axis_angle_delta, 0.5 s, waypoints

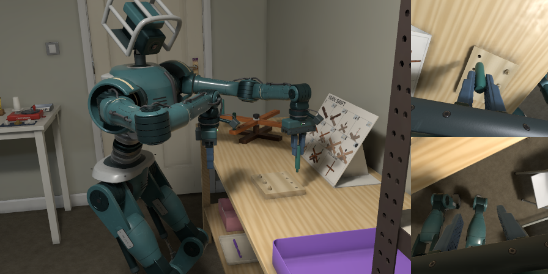R 332 -121 172, 0 1 -100, 33 -95 -1, 58. L 584 80 161, 1 -1 -100, -73 -68 0, 17. Base. Camera 781 -1296 659, -35 89 -31, 93 36 -3

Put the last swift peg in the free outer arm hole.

right position: 0.0 0.0 0.0
left position: 0.0 0.0 1.4; rotation: 0.44 0.84 -0.33 0.1; gripper: 0.0
base: -0.1 0.1 -0.1
